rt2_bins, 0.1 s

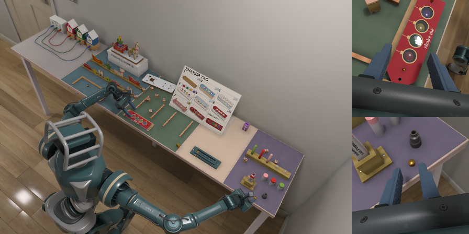R 475 -780 58, 73 -37 -57, -45 -89 0, 27. L 548 113 54, 13 -62 -77, -98 -20 0, 57. Base. Camera -359 -724 1518, 55 31 -77, 57 -82 8

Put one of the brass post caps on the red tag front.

0 128 128 128 128 128 128 193 128 144 128 126 126 140 129 128 128 128
